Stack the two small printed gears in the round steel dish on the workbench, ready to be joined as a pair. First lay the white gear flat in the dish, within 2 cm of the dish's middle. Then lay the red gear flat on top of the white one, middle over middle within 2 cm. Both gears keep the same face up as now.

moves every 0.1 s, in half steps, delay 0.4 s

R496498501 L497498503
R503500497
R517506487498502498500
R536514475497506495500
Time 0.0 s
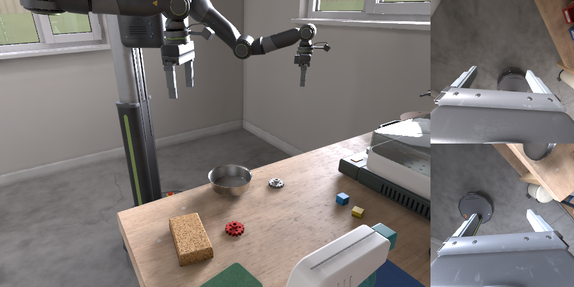C524 R473552458500600500471500404110e403486437 L595583593500600500471500404110e529544621

R553522462495510493500 L500500502
R566528457496510491500
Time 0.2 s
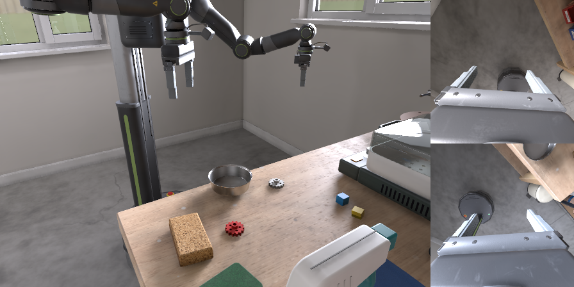C524 R473552458500600500471500404110e403487437 L595583593500600500471500404110e529544621

R574530452496512491500
R576530451494512491500
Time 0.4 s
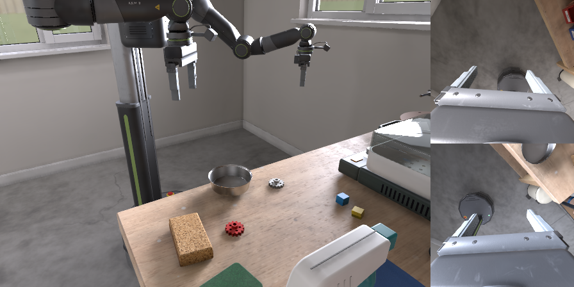C524 R476554456501600500470500405110e404494437 L595583593500600500471500404110e529544621

R576530451494512491460 L497498503
R576530451494512491460
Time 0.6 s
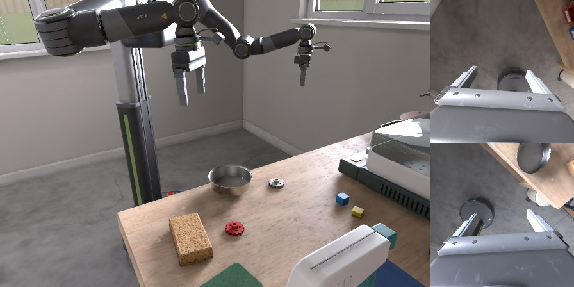C524 R483557451504600498466500406110e408509438 L595583593500600500471500404110e529544621

R576530449494510491460
R577532447492510490500
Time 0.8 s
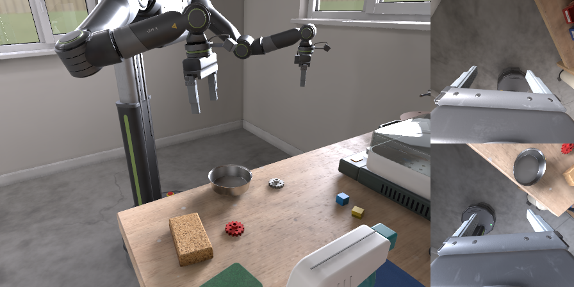C524 R491560445507600497462500408110e415521441 L596583593500600500471500404110e529544621

R577534447492512490460
R574538450494512489473
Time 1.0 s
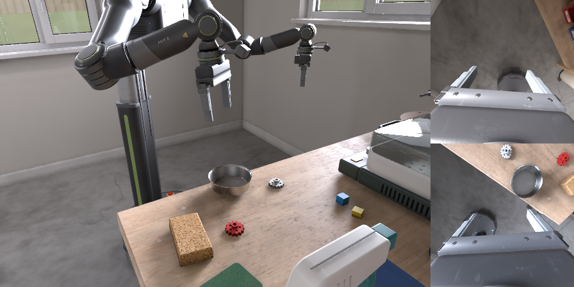C524 R500564440510599495458500409110e423530444 L596583593500600500471500404110e529544621

R570542452494512489500
R561546456492512490500
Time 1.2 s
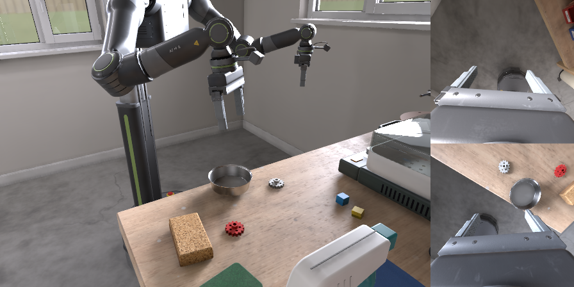C524 R509568434513599493454500411095e431536448 L595583593500600500471500404110e529544621

R548546465493510492500
R534538475495506495500
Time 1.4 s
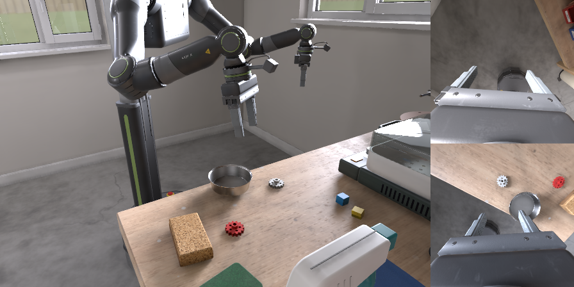C524 R518572428516598491450500413070e439539451 L595583593500600500471500404110e529544621

R518528483
R506514493
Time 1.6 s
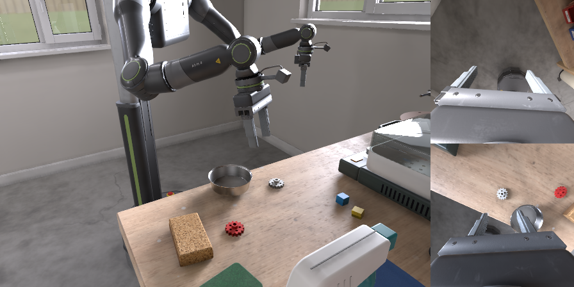C524 R526577423519598489446500416060e446541453 L595583593500600500471500404110e529544621

R498504498
hold
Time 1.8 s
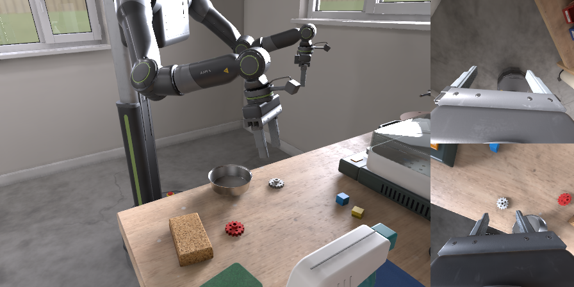C524 R531583419520597487444500417060e452542456 L595583593500600500471500404110e529544621

hold
hold
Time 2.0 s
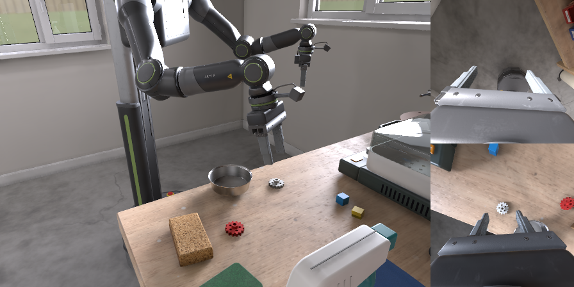C524 R533586418521597486444500417060e455542457 L595583593500600500471500404110e529544621

hold
hold
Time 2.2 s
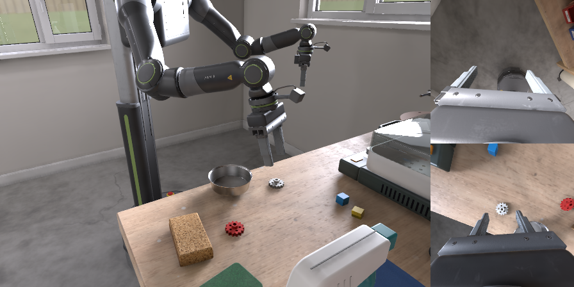C524 R533586418521597485444500417060e455542458 L595583593500600500471500404110e529544621

R497494503
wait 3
R502512500
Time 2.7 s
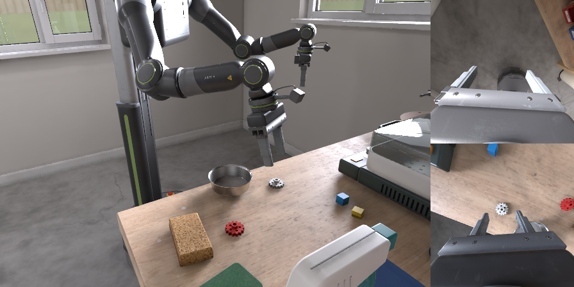C524 R533586417521597485443500418060e455543458 L595583593500600500471500404110e529544621

R506530499
R506546499
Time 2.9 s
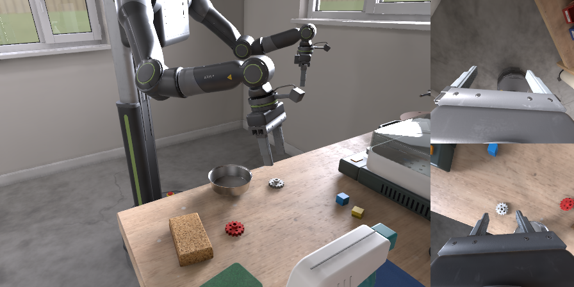C524 R532586418521597485443500418060e455542458 L595583593500600500471500404110e529544621

R506552499
R504548501
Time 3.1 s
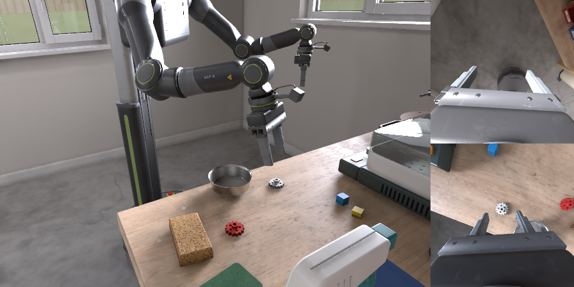C524 R533586417521597485443500418060e455543458 L595583593500600500471500404110e529544621

R502538502500500498487
R497526503
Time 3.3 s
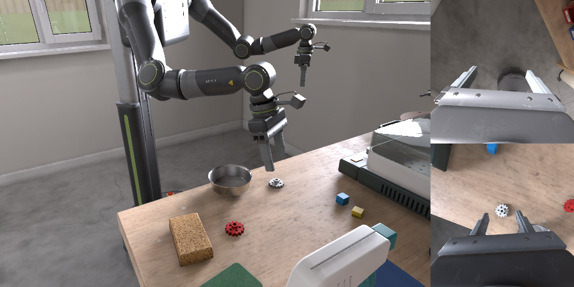C524 R534591417521597485443500418060e456543459 L595583593500600500471500404110e529544621

R497516503
R497508503
